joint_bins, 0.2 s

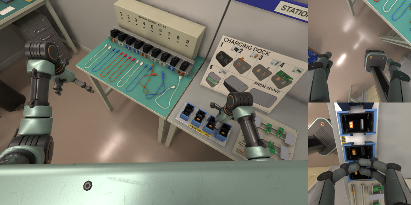R joints -4 18 96 18 -92 36, 399 -337 893, 0 0 -100, 83 -56 0, 0, tips 0 -9 130, 12 7 131, -12 6 131. L joints 21 22 93 22 -114 91, 506 360 1049, 0 0 -100, 0 -100 0, 126, tips 0 75 145, 12 -74 147, -12 -74 147. Torso joints 902. Base. Camera 119 0 1645, 47 -1 -88, -1 -100 0

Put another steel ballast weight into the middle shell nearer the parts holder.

132 120 120 120 131 125 1 128 128 128 128 128 128 128 128 128 128 128 129 128 128 128 255 128 128 128 128 128 128 128 128 128 128 128 128 128
